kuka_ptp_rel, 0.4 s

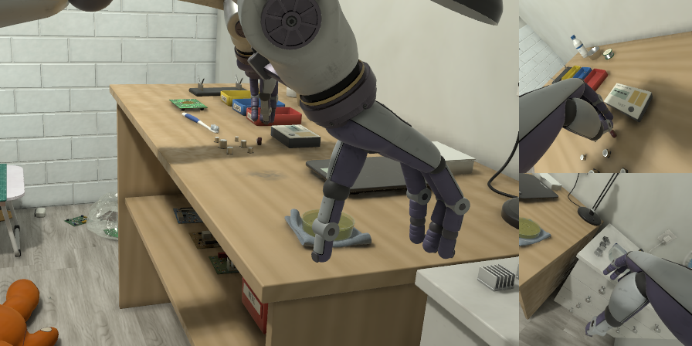R joints 17 31 87 -7 21 -22, 590 -451 122, 0 0 -100, 100 6 0, 98, tips 16 -6 137, 28 108 138, 6 108 138, -17 109 134. L joints 3 67 31 126 -62 -106, 742 311 62, 8 -4 -100, -48 -88 0, 0, tips 17 -45 135, 23 -58 137, 6 -61 137, -12 -57 134. Camera 291 -954 368, 31 90 -31, 95 -31 6

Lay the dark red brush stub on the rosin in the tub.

R: PTP_REL {A1 0.01, A2 0.02, A3 -0.04, A4 0.04, A5 0.02, A6 -0.05}
R: GRIP(97.8)
L: PTP_REL {A1 -0.13, A2 -0.33, A3 0.67, A4 -0.18, A5 0.09, A6 0.41}
L: SET_thumb({thumb_x -0.4, thumb_y -5.5, thumb_z -1.9})
L: SET_index({index_x -0.2, index_y 3.3, index_z -0.4})
L: SET_middle({middle_x 0.0, middle_y 2.1, middle_z -1.0})
